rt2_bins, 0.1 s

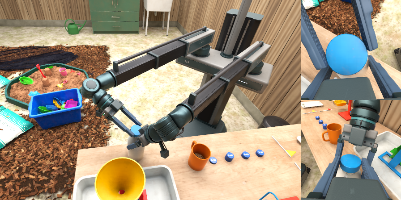R 872 -108 984, -11 86 -50, 99 13 0, 48. L 871 -99 905, -8 -55 -83, -99 14 0, 73. Camera 1245 174 1542, -65 -39 -65, -56 83 7

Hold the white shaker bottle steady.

0 128 127 126 126 127 128 228 128 128 128 128 128 128 55
